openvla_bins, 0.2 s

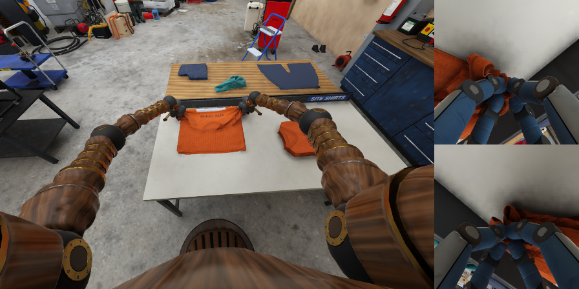R 219 -293 1176, -5 -2 100, -100 7 -5, 4, tips 0 -10 179, 12 0 179, -1 13 179, -15 2 179. L -299 -256 1151, -6 -2 100, -100 7 -5, 7, tips 0 13 180, 12 0 181, 1 -14 181, -13 1 181. Base. Head -5 55. Camera 846, 0 -57 -82

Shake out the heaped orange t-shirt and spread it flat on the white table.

128 128 128 128 128 128 27 128 93 143 166 128 150 128 166 149 91 128 149 128 128 128 128 128 128 24 128 162 142 171 128 152 128 86 151 87 127 150 128 128 128 128 128
